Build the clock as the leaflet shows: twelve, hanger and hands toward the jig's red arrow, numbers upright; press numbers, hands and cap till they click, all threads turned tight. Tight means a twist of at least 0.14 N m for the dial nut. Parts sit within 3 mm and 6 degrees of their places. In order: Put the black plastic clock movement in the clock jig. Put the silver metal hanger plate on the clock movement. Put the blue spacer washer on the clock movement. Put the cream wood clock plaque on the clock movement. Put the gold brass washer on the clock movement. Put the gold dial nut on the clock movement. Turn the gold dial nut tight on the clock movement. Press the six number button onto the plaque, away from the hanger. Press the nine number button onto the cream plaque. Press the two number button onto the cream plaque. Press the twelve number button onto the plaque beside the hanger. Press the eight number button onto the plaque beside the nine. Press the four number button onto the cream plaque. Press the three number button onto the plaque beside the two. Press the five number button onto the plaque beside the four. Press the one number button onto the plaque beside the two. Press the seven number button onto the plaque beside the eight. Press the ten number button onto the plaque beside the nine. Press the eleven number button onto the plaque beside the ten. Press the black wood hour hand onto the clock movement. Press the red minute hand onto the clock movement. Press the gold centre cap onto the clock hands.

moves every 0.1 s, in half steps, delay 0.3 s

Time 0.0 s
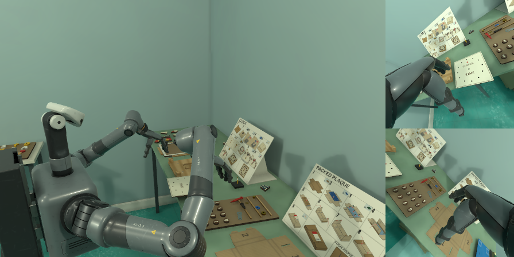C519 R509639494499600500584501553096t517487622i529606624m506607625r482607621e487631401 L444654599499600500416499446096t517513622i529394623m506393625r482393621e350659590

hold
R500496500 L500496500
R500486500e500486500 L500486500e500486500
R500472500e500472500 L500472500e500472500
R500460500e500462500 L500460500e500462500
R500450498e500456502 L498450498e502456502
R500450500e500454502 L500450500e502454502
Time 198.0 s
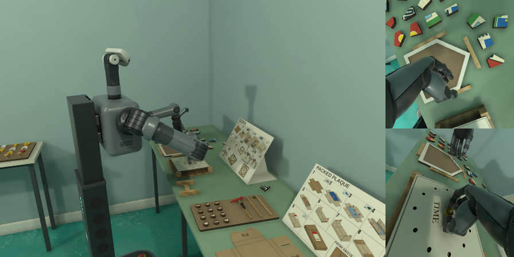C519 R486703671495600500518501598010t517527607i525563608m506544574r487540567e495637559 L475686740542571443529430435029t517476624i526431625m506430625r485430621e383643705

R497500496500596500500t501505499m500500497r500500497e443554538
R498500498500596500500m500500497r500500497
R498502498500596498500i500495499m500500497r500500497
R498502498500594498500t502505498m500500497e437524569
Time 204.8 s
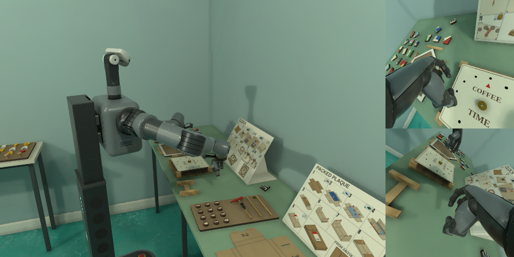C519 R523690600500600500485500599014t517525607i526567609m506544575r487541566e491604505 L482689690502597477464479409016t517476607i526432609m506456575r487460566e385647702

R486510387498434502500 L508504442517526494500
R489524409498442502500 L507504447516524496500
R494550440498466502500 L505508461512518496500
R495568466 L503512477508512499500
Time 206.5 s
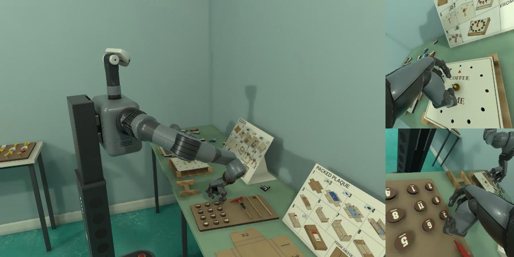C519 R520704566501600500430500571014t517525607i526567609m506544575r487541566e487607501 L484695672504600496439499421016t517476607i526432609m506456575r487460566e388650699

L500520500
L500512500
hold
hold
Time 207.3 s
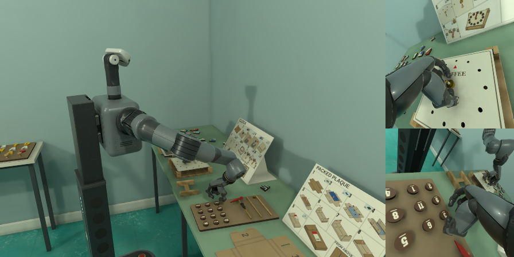C519 R520704566501600500430500571014t517525607i526567609m506544575r487541566e487607501 L485703672504600496439499421016t517476607i526432609m506456575r487460566e388651698

L500502500t501491497i499507496m500500497r500500497
Lt502486493i499513491
Lt502484493i499514492m500500497r500500497
Lt503484493i499516492m500500497r500500497
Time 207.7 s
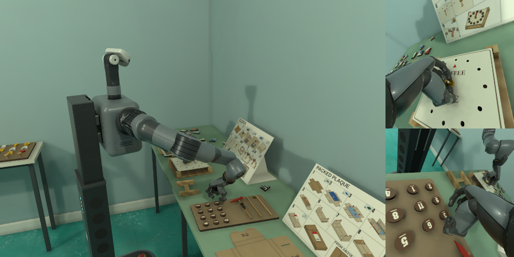C519 R520704566501600500430500571014t517525607i526567609m506544575r487541566e487607501 L484704672504600495439498421007t517470607i525438608m506456574r487460566e388651698

L500502500t503484493m500500497r500500497
L500504500i499516491m500500497r500500497
L500506500m500500497r500500497
L500508500
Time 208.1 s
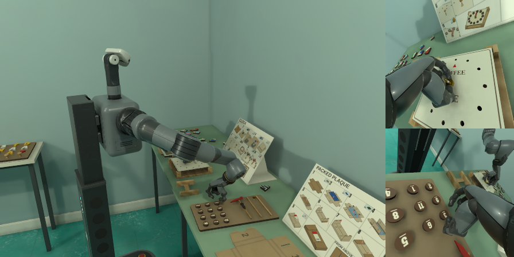C519 R520704566501600500430500571014t517525607i526567609m506544575r487541566e487607501 L484704672504600495439499421006t517469607i525438608m506456570r487460562e388651698

Lm500500497r500499498
hold
Lm500500497r500499498
hold
L498508500500502502500
L500508502500506502500m500499499r500499499
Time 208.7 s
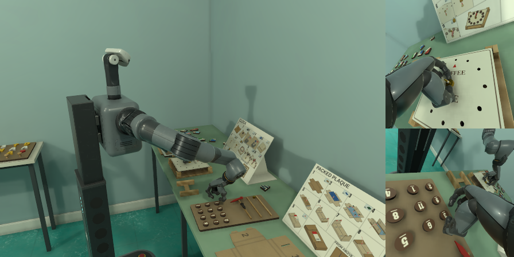C519 R520704566501600500430500571014t517525607i526567609m506544575r487541566e487607501 L484704672504600496439499421006t516469607i525438608m506456565r487459557e388651698

L500506502500510502500
L500506500500518502500
L500506500500524500500
L500506500498526500500
L500506500498528502500
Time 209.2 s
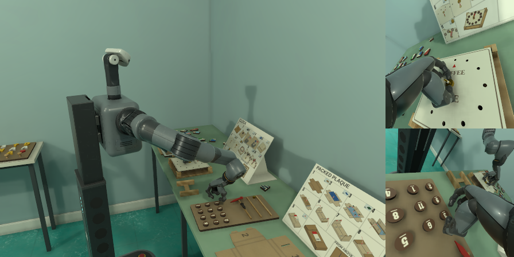C519 R520704566501600500430500571014t517525607i526567609m506544575r487541566e487607501 L484704672503600496435499424006t517469607i525438608m506455564r486458556e387650699

L500506500500528502500e493476521
L500506500500528502500
L502506500498528502500
L502506500498528500500
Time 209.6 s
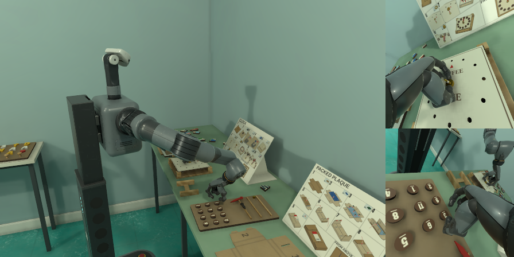C519 R520704566501600500430500571014t517525607i526567609m506544575r487541566e487607501 L485704672503600495421499438006t517469607i525438608m506455564r486458556e384646703

L500506500498528500500
L502506500500528502500
L502506500500528502500
L502506500500528502500
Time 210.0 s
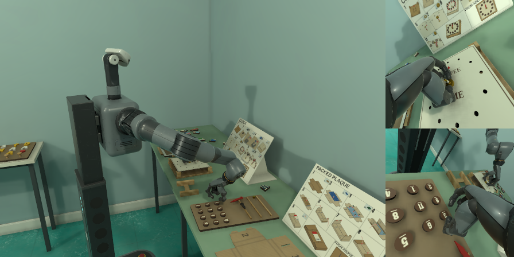C519 R520704566501600500430500571014t517525607i526567609m506544575r487541566e487607501 L485704672502600495410499455006t517469607i525438608m506455564r486458556e382641706

L502506498500530502500
L502506498498530500500
L502506498498528500500
L502506498500528502500
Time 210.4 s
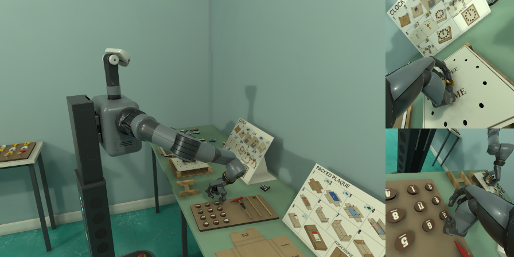C519 R520704566501600500430500571014t517525607i526567609m506544575r487541566e487607501 L485704672500600495403499474006t517469607i525439608m506455564r486458556e382637709

L502506498500528502500e512470514
L502506498500528502500
L502506498500522502500
L500506498500514502500
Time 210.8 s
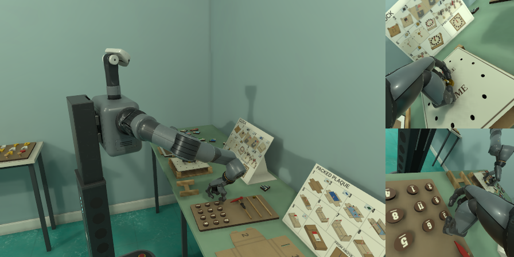C519 R520704566501600500430500571014t517525607i526567609m506544575r487541566e487607501 L485704672500600495400499495006t517469607i525439608m506455564r486458556e383632712

L500506498498510500500t503483492i499515492
L500506498498510502500
L500506498500512502500
L500506498500512502500
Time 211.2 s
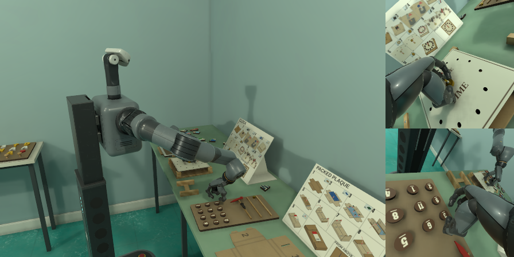C519 R520704566501600500430500571014t517525607i526567609m506544575r487541566e487607501 L485704672499600495400499507006t517469607i525438608m506455564r486458556e384628713

L502506498500518502500
L501506496500524502500
L499506496500520500500
L502504498500514500500
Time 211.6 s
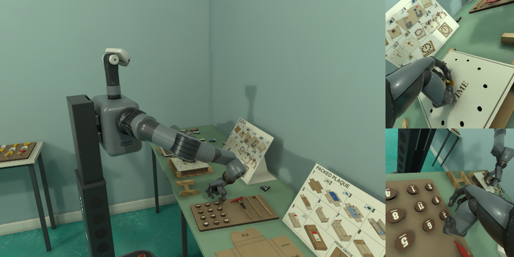C519 R520704566501600500430500571014t517525607i526567609m506544575r487541566e487607501 L486704672498600494401499515006t518469606i525438608m506455564r486458556e386626714

L500504498500512502500
L500504498500510502500
L500504498500510500500
L500504498500512500500
